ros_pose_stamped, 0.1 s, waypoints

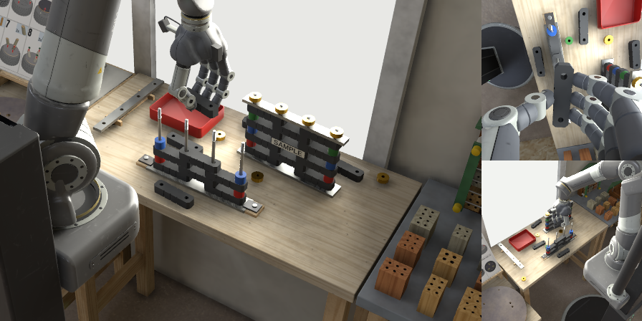R 488 36 1090, 5 -1 -100, 98 -17 5, 20, tips 0 -22 176, 30 22 178, 0 22 178, -30 21 178. Base. Camera -554 -716 1975, 66 40 -63, 56 -83 6
pose: {position: {x: 0.4881, y: 0.0355, z: 1.0900}, orientation: {x: 0.763, y: 0.646, z: 0.015, w: 0.022}}
gripper: {position: 0.0203}
thumb: {thumb_x: 0.0000, thumb_y: -0.0220, thumb_z: 0.1756}
index: {index_x: 0.0303, index_y: 0.0220, index_z: 0.1779}
middle: {middle_x: 0.0000, middle_y: 0.0215, middle_z: 0.1781}
ring: {ring_x: -0.0303, ring_y: 0.0213, ring_z: 0.1780}
base: {forward: 0.0000, left: 0.0000, turn_left: 0.000}

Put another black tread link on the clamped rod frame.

pose: {position: {x: 0.4830, y: 0.0964, z: 1.0724}, orientation: {x: 0.707, y: 0.707, z: 0.020, w: 0.018}}
gripper: {position: 0.0048}
thumb: {thumb_x: 0.0000, thumb_y: -0.0121, thumb_z: 0.1716}
index: {index_x: 0.0303, index_y: 0.0159, index_z: 0.1759}
middle: {middle_x: 0.0000, middle_y: 0.0145, middle_z: 0.1761}
ring: {ring_x: -0.0303, ring_y: 0.0153, ring_z: 0.1760}
